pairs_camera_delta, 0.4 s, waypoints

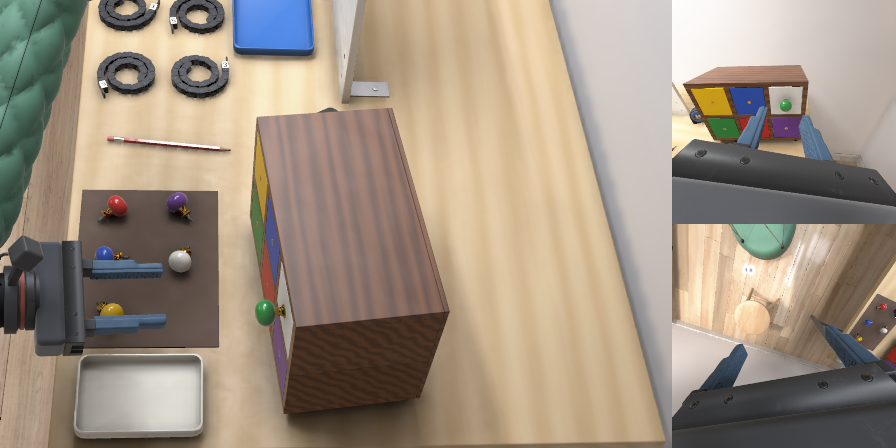R -664 -153 1061, -11 60 80, 78 -44 44, 110. L -195 76 1178, 95 -1 31, 12 92 -37, 46. Camera 1222, 10 -60 -80

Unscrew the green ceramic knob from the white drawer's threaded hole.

R: position x=+0 y=+0 z=+0 rotation rx=+0.0 ry=+0.1 rz=+0.0 | L: position x=+54 y=+22 z=+48 rotation rx=-7.6 ry=+7.2 rz=-7.1
